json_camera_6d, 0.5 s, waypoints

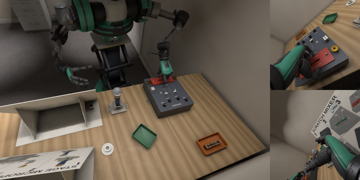R -249 -86 750, 100 -8 -4, 3 76 -65, 96, tips 15 -12 123, 21 106 124, 4 106 125, -13 107 122, -28 104 102. L 174 -65 950, -11 67 73, -30 -73 62, 32, tips 15 -15 112, 15 -79 112, 6 -45 62, -10 -43 56, -22 -42 51. Base. Camera 744, 8 -65 -76
{"right": {"position": [-0.249, -0.086, 0.750], "rotation": [-0.083, -0.650, -0.755, 0.029, 0.756, -0.654], "gripper": 0.096, "thumb": [0.015, -0.012, 0.123], "index": [0.021, 0.106, 0.124], "middle": [0.004, 0.106, 0.125], "ring": [-0.013, 0.107, 0.122], "little": [-0.028, 0.104, 0.102]}, "left": {"position": [0.174, -0.065, 0.950], "rotation": [-0.947, 0.152, -0.284, -0.302, -0.725, 0.619], "gripper": 0.032, "thumb": [0.015, -0.015, 0.112], "index": [0.015, -0.079, 0.112], "middle": [0.006, -0.045, 0.062], "ring": [-0.010, -0.043, 0.056], "little": [-0.022, -0.042, 0.051]}, "base": [0.000, 0.000, 0.000]}

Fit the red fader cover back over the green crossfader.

{"right": {"position": [-0.249, -0.085, 0.750], "rotation": [-0.083, -0.650, -0.755, 0.029, 0.756, -0.654], "gripper": 0.096, "thumb": [0.015, -0.012, 0.123], "index": [0.021, 0.106, 0.124], "middle": [0.004, 0.106, 0.125], "ring": [-0.013, 0.107, 0.122], "little": [-0.028, 0.104, 0.102]}, "left": {"position": [0.174, -0.065, 0.951], "rotation": [-0.947, 0.151, -0.283, -0.301, -0.725, 0.620], "gripper": 0.037, "thumb": [0.015, -0.012, 0.117], "index": [0.015, -0.082, 0.118], "middle": [0.006, -0.045, 0.062], "ring": [-0.011, -0.042, 0.057], "little": [-0.021, -0.042, 0.051]}, "base": [0.000, 0.000, 0.000]}
